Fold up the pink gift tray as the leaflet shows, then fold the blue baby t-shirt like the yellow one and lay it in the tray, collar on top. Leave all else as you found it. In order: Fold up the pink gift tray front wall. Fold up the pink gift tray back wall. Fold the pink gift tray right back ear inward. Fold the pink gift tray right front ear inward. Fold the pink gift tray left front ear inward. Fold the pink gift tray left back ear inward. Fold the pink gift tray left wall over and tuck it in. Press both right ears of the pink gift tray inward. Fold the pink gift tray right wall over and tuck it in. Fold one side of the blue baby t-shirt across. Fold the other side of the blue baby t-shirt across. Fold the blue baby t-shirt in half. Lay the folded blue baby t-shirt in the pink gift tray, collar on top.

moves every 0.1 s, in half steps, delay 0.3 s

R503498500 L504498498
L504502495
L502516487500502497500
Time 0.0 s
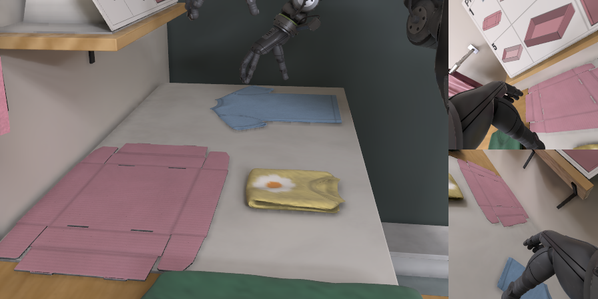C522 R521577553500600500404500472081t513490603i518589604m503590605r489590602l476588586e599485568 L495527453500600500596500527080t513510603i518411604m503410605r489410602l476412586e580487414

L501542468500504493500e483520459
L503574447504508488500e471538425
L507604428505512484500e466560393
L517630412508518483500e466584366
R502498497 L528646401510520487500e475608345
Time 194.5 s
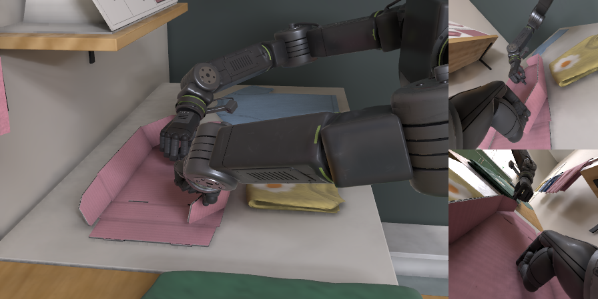C522 R475607486491596474469472409000t518537568i515540605m505536562r492534556l481532550e541561565 L485597434493595531522532408000t518463567i515462604m505464562r492466556l481468551e541539351

L484490558
L492492560
Ri499503501 L498496559
L508498559
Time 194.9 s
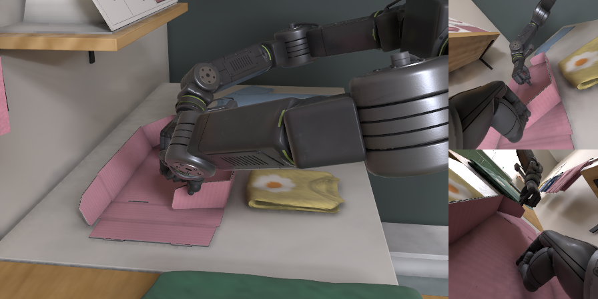C522 R475607486491596474469472409000t518537568i515540604m505536562r492534556l481532550e541561565 L480596442493595531522532408000t518463567i515462604m505464562r492466556l481468551e533537357

L514500558i499497501
L522502557
L527504553i499496501
L535506547i499496501
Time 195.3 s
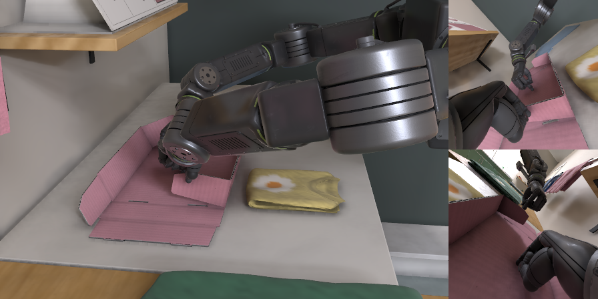C522 R475607486491596474470472409000t518537568i514540605m505536562r492534556l481532550e541561565 L480595452492595531522532408000t518463567i515462604m505464562r492466556l481468551e528534363

L537508541i499496501
L528506529
L515504514i499495501
L493498492
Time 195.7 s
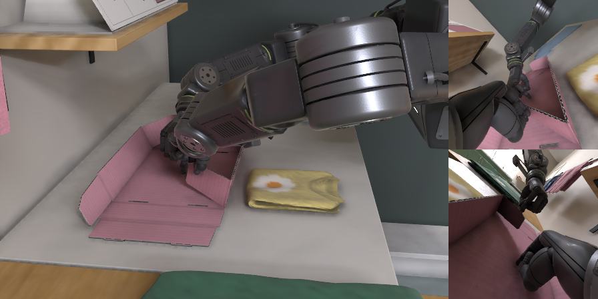C522 R475607486491596473470472409000t518537568i514540605m505536562r492534556l481532550e541561565 L485596461492595531522532408000t518463567i515461604m505464562r492466556l481468551e524530368

L476494472i499495501
L465490453
L462490441i500498501
L469494431i500499500
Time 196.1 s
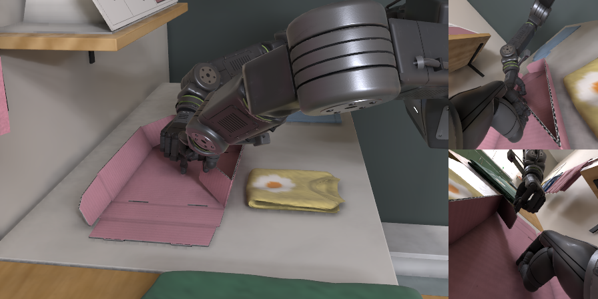C522 R475607486491596473470472409000t518537568i514540605m505536562r492534556l481532550e541561565 L486597462492595531522532408000t518463567i514460605m505464562r492466556l481468551e524530368

L480498424i500501500
Ri499503501 L495502418
L507506418
L509504439
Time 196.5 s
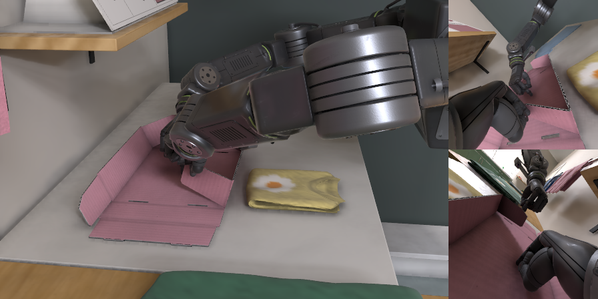C522 R475607486491596473470472409000t518537568i514540605m505536562r492534556l481532550e541561565 L480595451492595531522532408000t518463567i514459605m505464562r492466556l481468551e529535361

L508504466
hold
L501500498
hold
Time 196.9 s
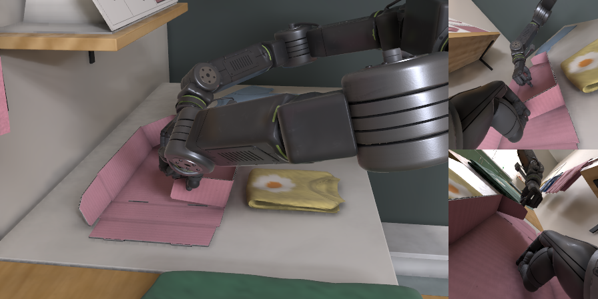C522 R475607486491596474469472409000t518537568i514540605m505536562r492534556l481532550e541561565 L481596440492595532522533408000t518463567i514460605m505464562r492466556l481468551e536538355

hold
hold
hold
L500500503
hold
